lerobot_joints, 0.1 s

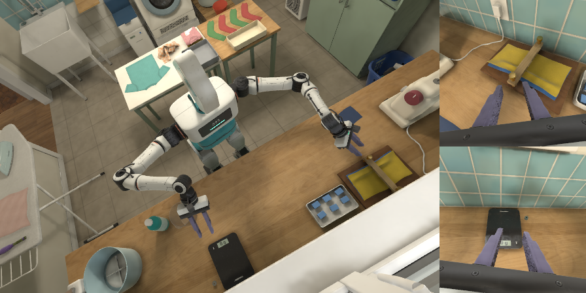R joints 135 60 -113 112 -105 80 -113, 556 -343 244, 67 -21 -71, -30 -95 0, 44. L joints 86 57 -74 80 49 -75 55, 672 492 131, 61 37 -70, 52 -85 0, 44. Torso joints 315. Base. Camera 715 -154 1230, -42 9 -90, 56 81 -18
{"right_j1.pos": 135.3, "right_j2.pos": 60.1, "right_j3.pos": -112.6, "right_j4.pos": 111.9, "right_j5.pos": -104.9, "right_j6.pos": 80.0, "right_j7.pos": -112.7, "right_grip.pos": 35, "left_j1.pos": 85.8, "left_j2.pos": 56.6, "left_j3.pos": -73.7, "left_j4.pos": 80.0, "left_j5.pos": 48.6, "left_j6.pos": -74.8, "left_j7.pos": 55.2, "left_grip.pos": 34, "t1.pos": 314.9, "forward.pos": 0.0, "left.pos": 0.0, "turn_left.pos": 0.0}

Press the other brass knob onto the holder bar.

{"right_j1.pos": 135.2, "right_j2.pos": 60.1, "right_j3.pos": -112.6, "right_j4.pos": 111.9, "right_j5.pos": -105.0, "right_j6.pos": 80.0, "right_j7.pos": -112.7, "right_grip.pos": 35, "left_j1.pos": 86.8, "left_j2.pos": 59.0, "left_j3.pos": -72.6, "left_j4.pos": 86.7, "left_j5.pos": 49.6, "left_j6.pos": -79.6, "left_j7.pos": 57.4, "left_grip.pos": 34, "t1.pos": 314.9, "forward.pos": 0.0, "left.pos": 0.0, "turn_left.pos": 0.0}
